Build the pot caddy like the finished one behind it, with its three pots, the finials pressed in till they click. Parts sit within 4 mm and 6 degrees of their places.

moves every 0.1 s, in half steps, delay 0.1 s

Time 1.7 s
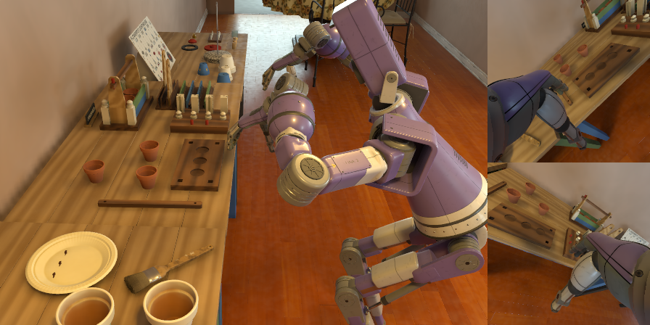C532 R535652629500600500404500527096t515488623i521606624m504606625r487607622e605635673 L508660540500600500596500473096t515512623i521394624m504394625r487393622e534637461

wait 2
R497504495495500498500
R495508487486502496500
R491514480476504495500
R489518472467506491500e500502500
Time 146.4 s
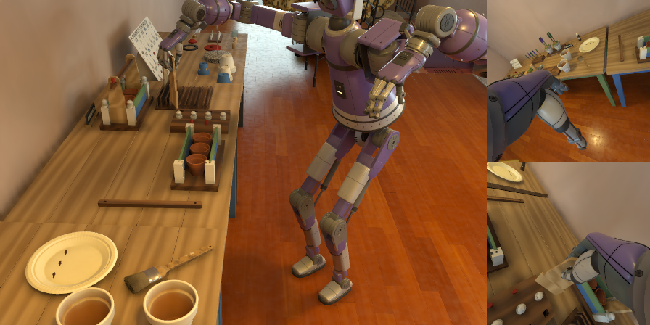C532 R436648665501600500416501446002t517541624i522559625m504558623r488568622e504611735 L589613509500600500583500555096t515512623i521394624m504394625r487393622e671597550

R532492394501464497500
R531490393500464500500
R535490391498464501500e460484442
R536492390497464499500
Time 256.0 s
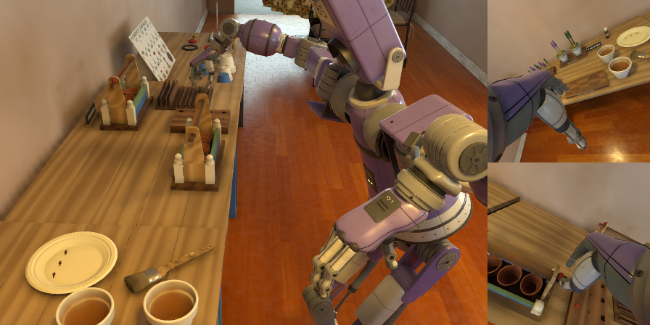C532 R465652631501598481400503505014t515526624i516567625m506543575r490540566e557617618 L541613369500600500596500527096t515512623i521394624m504394625r487393622e631596382

R512558567525510500500
R511572568527510499500
R508582562527510499500e506506499
R502592552529512498500e499508498
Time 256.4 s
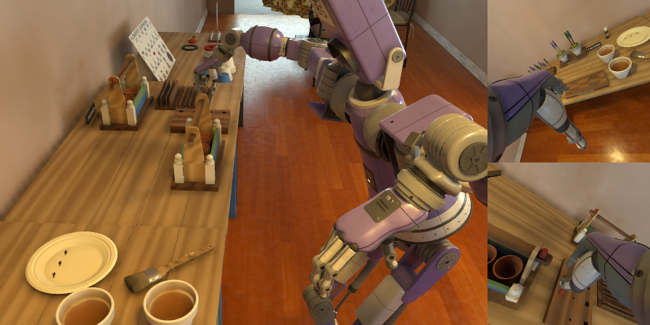C532 R467664645502600497401502512014t515526624i516567625m506543575r490540566e559617618 L541613369500600500596500527096t515512623i521394624m504394625r487393622e631596382

R497594539529512498500
R494590531527510499500
R493586529522508499500
R494568522513506499500
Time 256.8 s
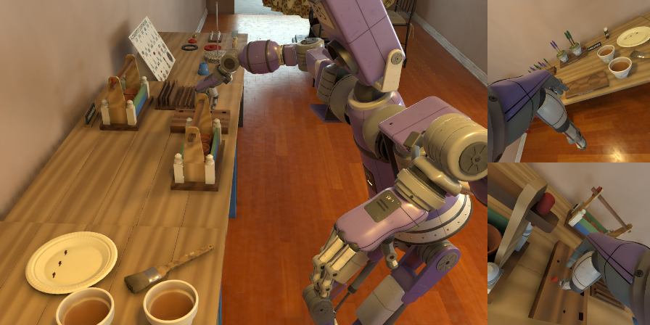C532 R467683654504599516402501520014t515526624i516567625m506543575r490540566e557618618 L541613369500600500596500527096t515512623i521394624m504394625r487393622e631597382

R496550514
R499528507503500501500
R500510504
hold
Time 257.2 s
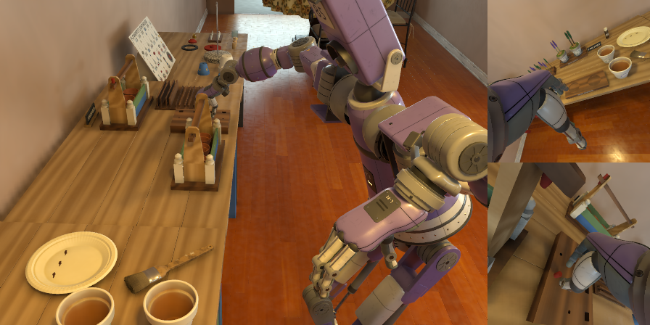C532 R467692657504598520402500521014t515526624i516567625m506543575r490540566e552617617 L541613369500600500596500527096t515512623i521394624m504394625r487393622e631597382

hold
hold
R498514497
R497530495
R496534498
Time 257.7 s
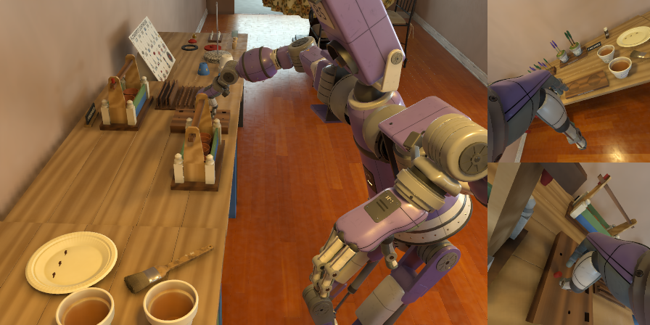C532 R466693657504598520402500521014t515526624i516567625m506543575r490540566e552617617 L541613369500600500596500527096t515512623i521394624m504394625r487393622e631597382

R500528500
R500516500
R500506500
hold
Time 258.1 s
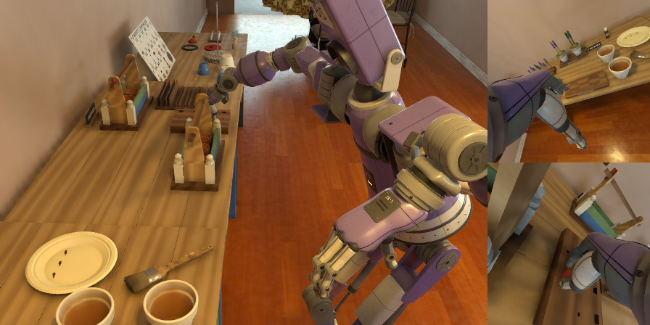C532 R466699656504598520402500521014t515526624i516567625m506543575r490540566e548617617 L541613369500600500596500527096t515512623i521394624m504394625r487393622e631597382

hold
Rt500502500i500499500
Rt500504500i500497500
hold
Rt500504500i500497500
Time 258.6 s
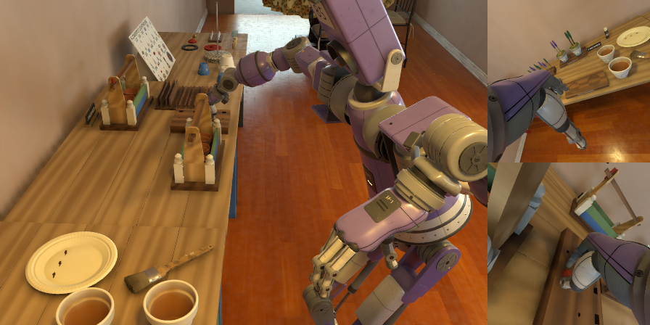C532 R466699656504598520402500521011t515528624i516566625m506543575r490540566e548617617 L541613369500600500596500527096t515512623i521394624m504394625r487393622e631597382

Rt500503500i500497500
Rt500503500i500497500
Rt500503500i500497500
Rt500503500i500497500
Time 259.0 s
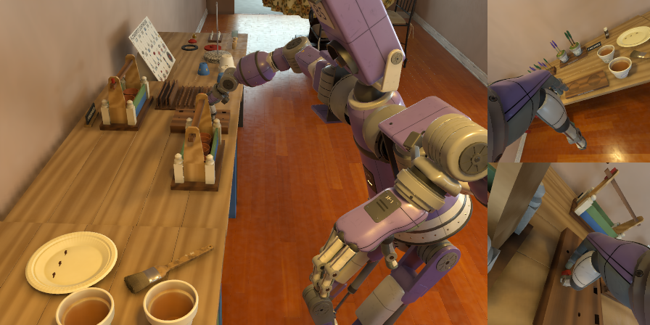C532 R466699656504598520402500521006t515532624i516563625m506543575r490540566e548617617 L541613369500600500596500527096t515512623i521394624m504394625r487393622e631597382

Rt500503500i500496500
Rt500503500i500496500
Rt499503500i500496500
Rt500501500i500499500
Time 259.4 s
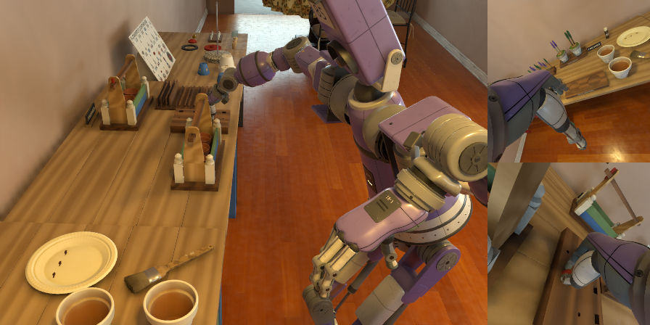C532 R466699656504598520402500521002t516534624i516559625m506543575r490540566e548617617 L541613369500600500596500527096t515512623i521394624m504394625r487393622e631597382

Rt500506498i500495498m500500498r500500498
Rt501510496i501491496m501500497r500500497
Rt501511496i502490496
Rt501511497i502489497m500500497r500500497
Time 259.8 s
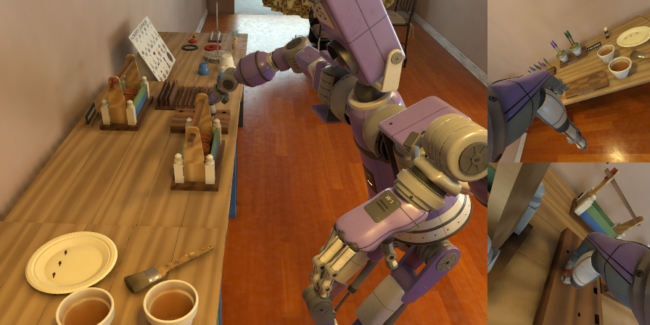C532 R466699656504598520402500521000t515536624i516558625m506544573r490540564e548617617 L541613369500600500596500527096t515512623i521394624m504394625r487393622e631597382

Rm500500497r500500497
Rt501506498i501493498m500500497
Rt500504499i500496499m500500497r500500497
R500496500m500500497
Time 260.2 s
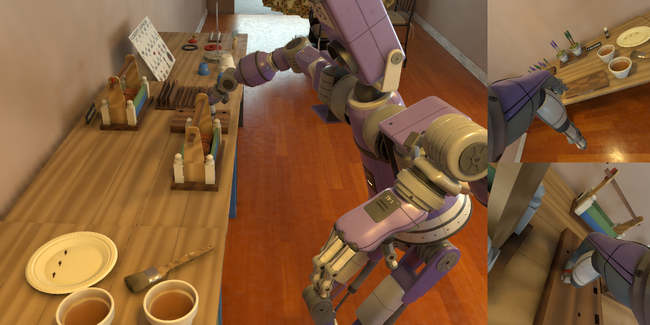C532 R466699656504598520402500521000t516536624i516558625m507544569r490540561e548617617 L541613369500600500596500527096t515512623i521394624m504394625r487393622e631597382

R500482500m500500497r500501498
R500464500i501495498
R500458500
R500464500
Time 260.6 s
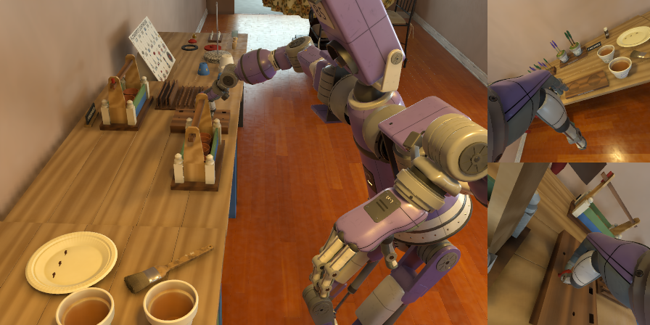C532 R466694656504598520402500521001t515535624i516558625m507544566r490541558e550617617 L541613369500600500596500527096t515512623i521394624m504394625r487393622e631597382

R500478500
hold
hold
hold
R496482500
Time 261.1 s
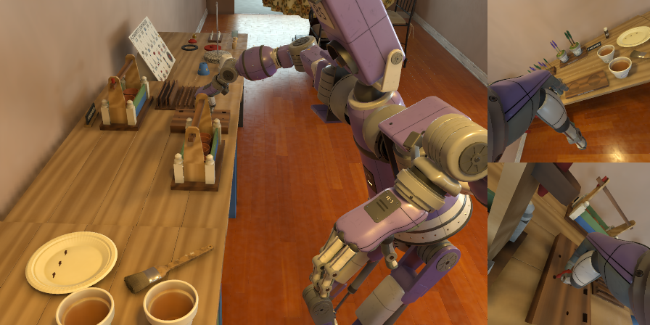C532 R466690656504598520402500521001t515535624i516558625m507544566r490541558e552617617 L541613369500600500596500527096t515512623i521394624m504394625r487393622e631597382

R489460497
R471442489502500499500
R449434479503498498500
R430434462504494500500t501506498
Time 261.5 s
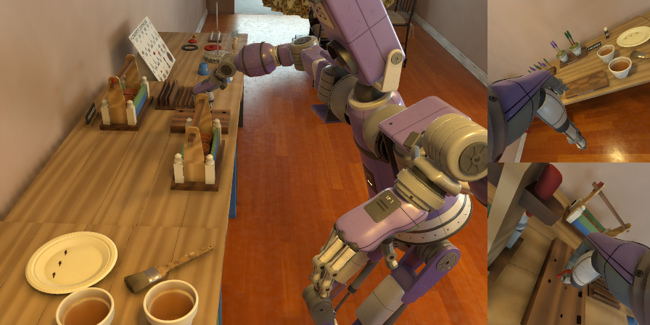C532 R464683656504598521402500521001t515535624i516558625m507544566r490541558e552616617 L541613369500600500596500527096t515512623i521394624m504394625r487393622e631597382

R425440446504494500500i500496499
R430448429504494500500
R438454420504496500500t501505499
R449460407505494502500
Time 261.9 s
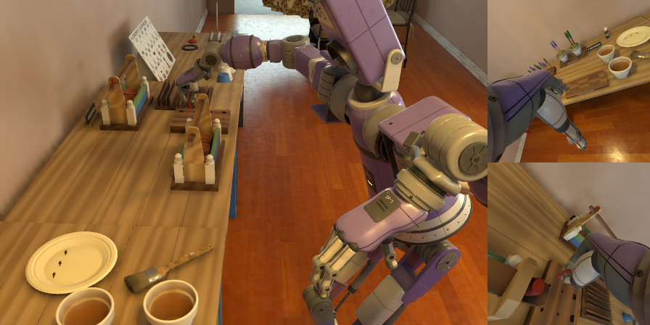C532 R449671646504597523402500518000t516536624i516559625m507544566r490541558e543614615 L541613369500600500596500527096t515512623i521394624m504394625r487393622e631597382

R460464401505494502500
R470466398504494500500i501494498
R478466395503494501500t500506498i501493498m500501499r500501499
R483468393503494501500t500508497i501492497m500501498e477488492
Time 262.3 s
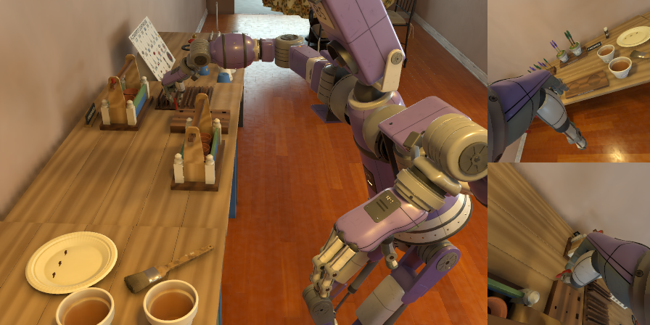C532 R440663626502596527401499514000t516536624i516559625m507544566r490541558e538613614 L541613369500600500596500527096t515512623i521394624m504394625r487393622e631597382

R489470391504496500500t500509497i501491497r500501498e473488490
R493470391504496500500t501510497i502489497m500500498e471488489
R499474393504494500500t501511496i502489496e470490487
R505470391503494501500r500501499e467488487
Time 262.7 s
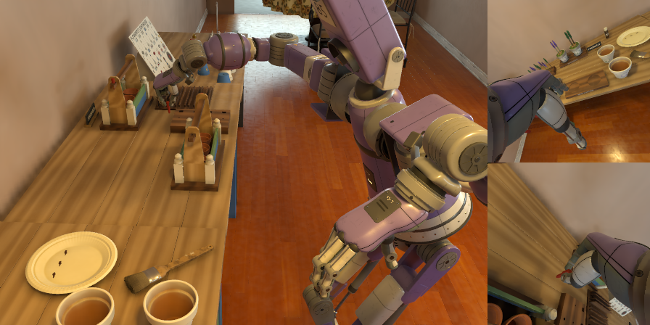C532 R438657604501595530401498510000t516536624i516558625m507545564r490543557e533611612 L541613369500600500596499527096t515512623i521394624m504394625r487393622e631596382

R511470390503494501500t501512496i502488496e465486483
R518470393503494501500e465486483
R524468397504494500500e466482480
R536468401e469484481
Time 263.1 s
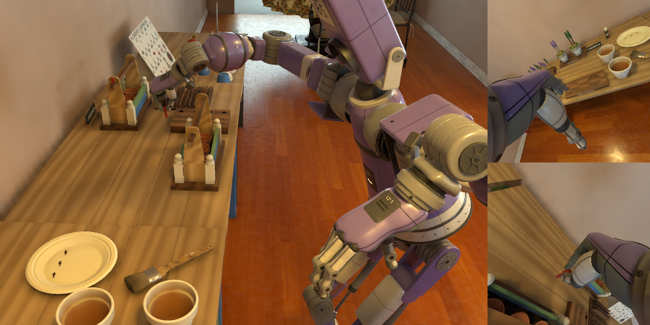C532 R440650581498595533400496506000t516536624i516558625m507544563r490543556e526609608 L541613369500600500596500527096t515512623i521394624m504394625r487393622e631596382

R550464405503496501500e476484482
R567472420e489486488
R578480435
R573506459
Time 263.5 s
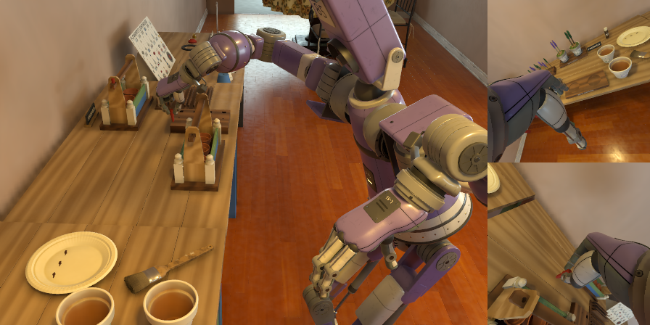C532 R450643562497594535400495503000t516536624i516558625m507544563r490543556e522605605 L541613369500600500596500527096t515512623i521394624m504394625r487393622e631596382

R559528478
R535540492
R514536497t501508498i501492497m500501499
R504522500t500505499i500495498m500501500r500499501
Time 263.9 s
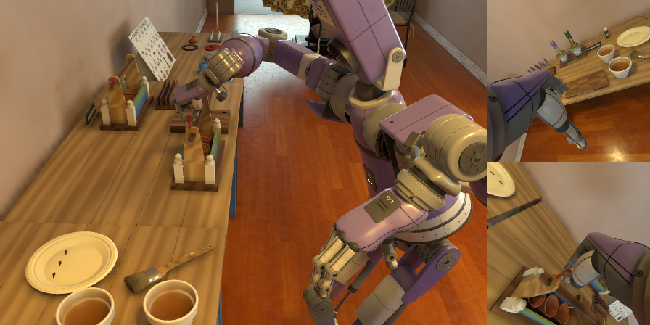C532 R462647556497594535400495503000t516536624i516558625m507544563r490543556e523606606 L541613369500600500596500527096t515512623i521394624m504394625r487393622e631596382

R500508500m500500502
Rt501505499r500499502
Rm500499502
hold
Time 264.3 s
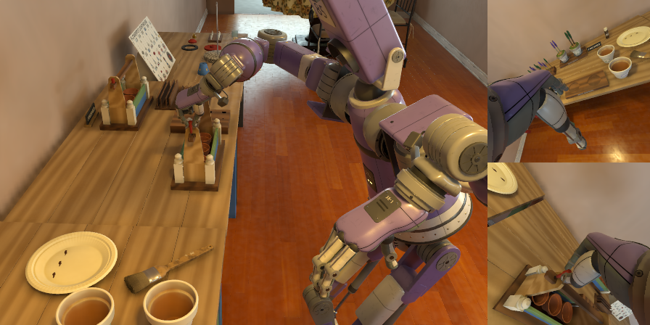C532 R462650556497594535400496503001t515536624i516558625m507545564r490542557e523607606 L541613369500600500596500527096t515512623i521394624m504394625r487393622e631596382

R501504502498500501500
R502510503
R502514503498500501500
R501512502
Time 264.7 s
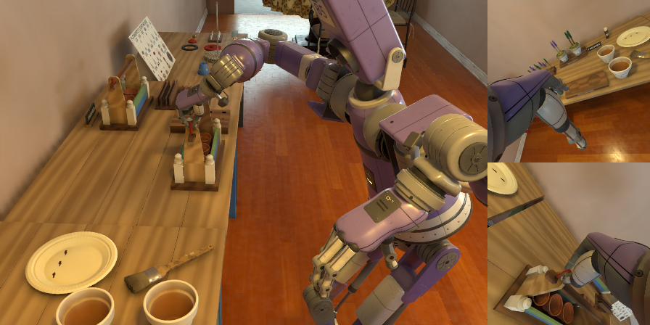C532 R462651556497594534400496503001t516536624i516558625m507544565r490542558e524608607 L541613369500600500596500527096t515512623i521394624m504394625r487393622e631596382

R500508500
hold
hold
hold
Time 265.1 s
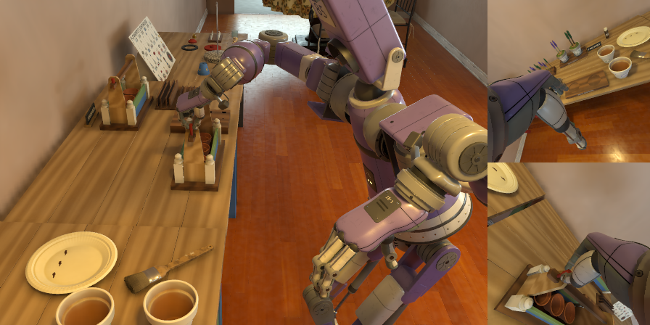C532 R462653557497594534400495503001t516536624i516558625m507544565r490542558e524608607 L541613369500600500596500527096t515512623i521394624m504394625r487393622e631596382

R501504502498500501500
R501506502496500500500
R500508504491500500500
R499508507488500500500
R499510507488500500500
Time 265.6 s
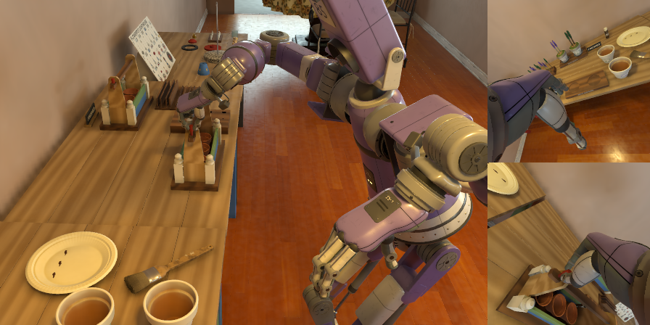C532 R462654557496595531400495503001t516536624i516558625m507544565r490542558e526609608 L541613369500600500596500527096t515512623i521394624m504394625r487393622e631596382

R500512504489500501500t500506498m500500501r500500501
R499516503
R501518502496500500500
hold
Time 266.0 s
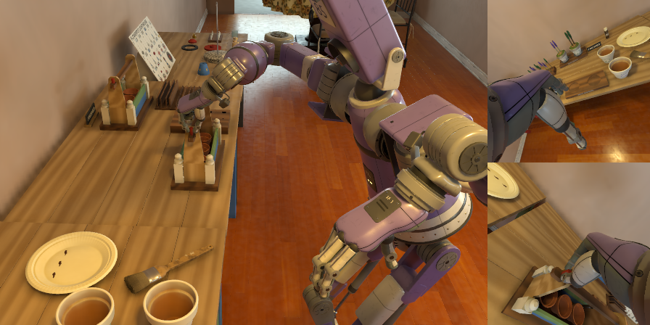C532 R462656558496597524400495504000t516536624i516558625m507544566r490542558e529610610 L541613369500600500596500527096t515512623i521394624m504394625r487393622e631596382

hold
R500500500
hold
Rt500504499i501496499
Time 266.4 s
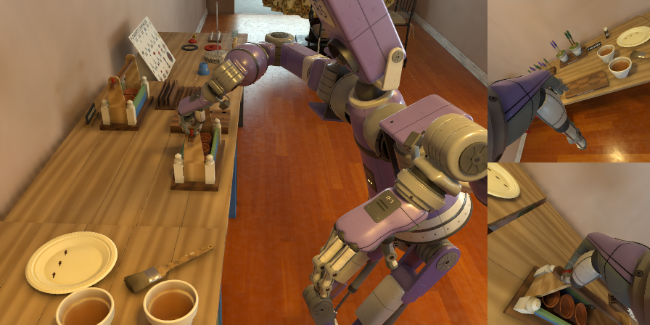C532 R463658558496597523400495504000t516536624i516558625m507544566r490542559e530610610 L541613369500600500596500527096t515512623i521394624m504394625r487393622e631596382

Rt500501500i500499500
Rt500499500i500501500
Rt500499500i500501500
Rt500498500i500502500
Rt500497500i499502500
Rt500495500i499505500m500500501r500500501
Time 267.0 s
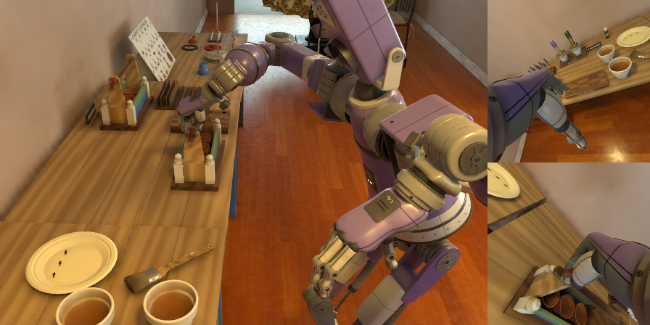C532 R463658558496597523400495504003t515534624i516560625m507544566r490542559e530610610 L541613369500600500596500527096t515512623i521394624m504394625r487393622e631596382

Rt500495500m500499503r500499504
Rm500499504r500499505
Rm500499504r500499505
Rm500499504r500499504
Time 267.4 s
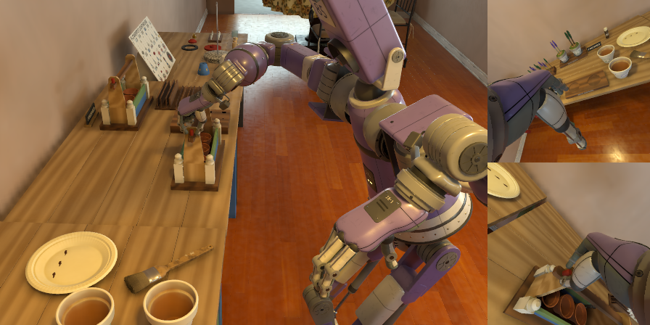C532 R463658558496597523400495504010t515529624i515565625m507543569r490541563e530610610 L541613369500600500596500527096t515512623i521394624m504394625r487393622e631596382

Rm499500502
Rm499500502
Rm500501502
hold
R500498500t500497500i500502500m500501502
R500482500t500492500i500508500
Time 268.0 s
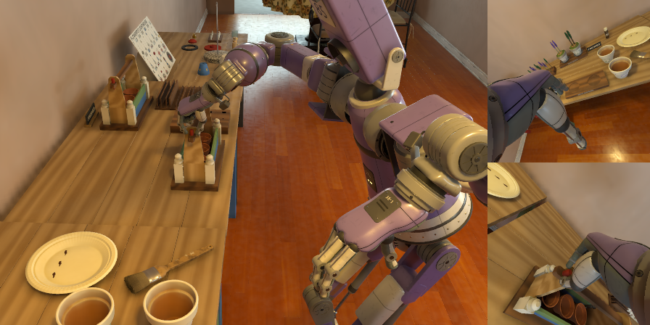C532 R463658558496597523400495504011t515529624i515565626m507543573r490540566e530610610 L541613369500600500596500527096t515512623i521394624m504394625r487393622e631596382

R500460500t500486500i500513500
R498432501490500499500i500512500
R498412501480500497500
R500406504474500494500
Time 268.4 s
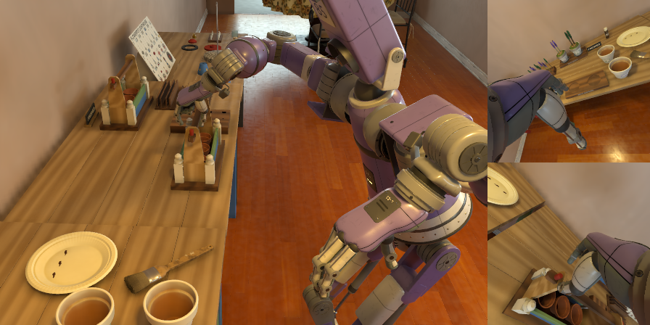C532 R462648558497598519400496504030t515516624i515578626m506544574r490540566e530609610 L541613369500600500596500527096t515512623i521394624m504394625r487393622e631596382

R500414504474500494500
R498434505477500497500
R499458503485500497500
R499478503
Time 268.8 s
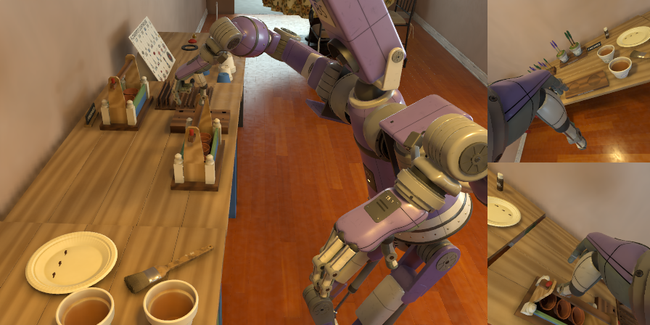C532 R462632558500600502400499504032t515514624i515579626m506544574r490540566e533608612 L541613369500600500596500527096t515512623i521394624m504394625r487393622e631596382

hold
R500500500
hold
hold
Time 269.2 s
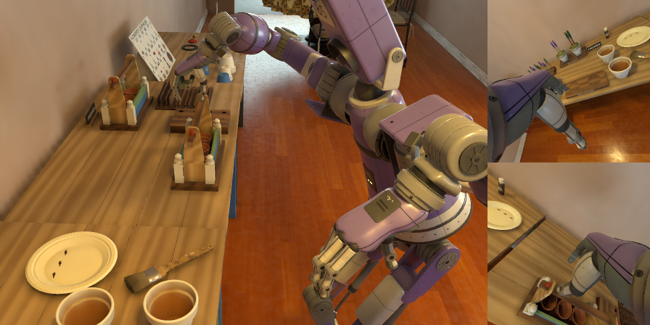C532 R462630558500600500400500504032t515514624i515579626m506544574r490540566e533607612 L541613369500600500596500527096t515512623i521394624m504394625r487393622e631596382

hold
hold
hold
hold
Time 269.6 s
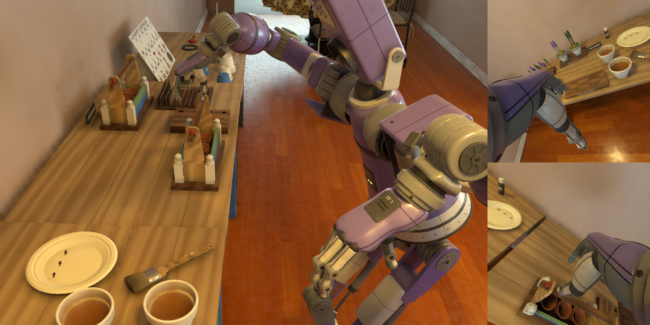C532 R462630558500600500400500504032t515514624i515579626m506544574r490540566e533607612 L541613369500600500596500527096t515512623i521394624m504394625r487393622e631596382

hold
hold
hold
hold
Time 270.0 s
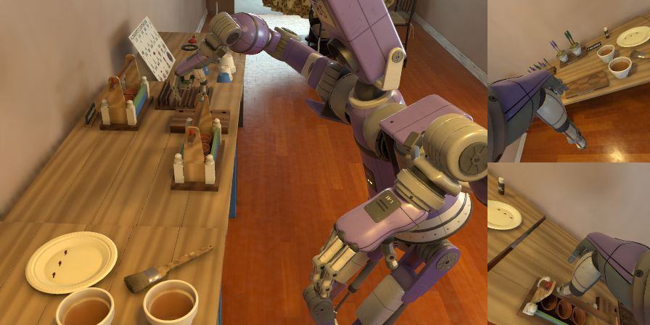C532 R462630558500600500400500504032t515514624i515579626m506544574r490540566e533607612 L541613369500600500596500527096t515512623i521394624m504394625r487393622e631596382

done
